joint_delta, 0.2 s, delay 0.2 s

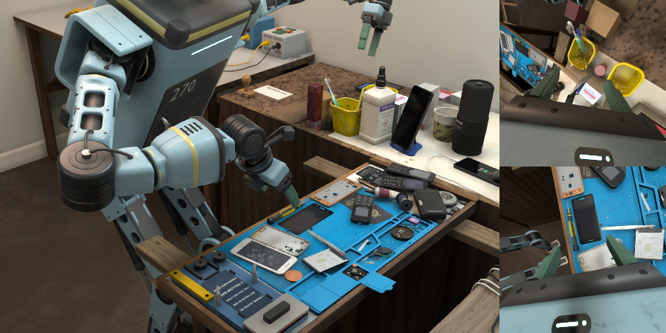R joints 88 57 -74 126 -102 60 -10, 426 -138 862, 13 52 -85, 96 -26 -1, 84. L joints 94 94 -57 95 120 -99 3, 371 512 1011, -2 -46 -89, 6 89 -46, 82. Torso joints 398. Base. Camera 945 -1145 1535, -45 76 -47, 86 51 0

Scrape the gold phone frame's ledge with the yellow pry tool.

R463387485447416410549500 L460486461519485584490458 T499 B500500500
